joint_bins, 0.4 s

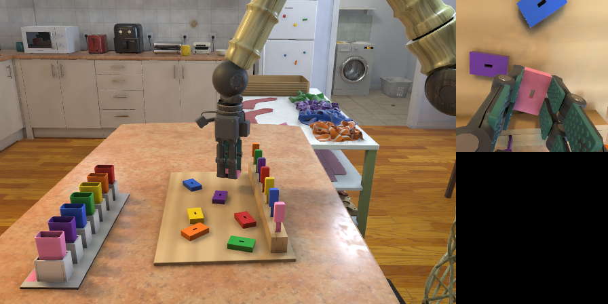R joints 161 29 -33 122 -27 -29 41, 483 -588 67, 0 0 -100, -85 -53 0, 30. Torso joints 648. Base. Camera 1112 126 454, -62 -71 -34, -75 66 1

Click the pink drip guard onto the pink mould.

115 127 155 97 138 103 124 0 128 128 128 128
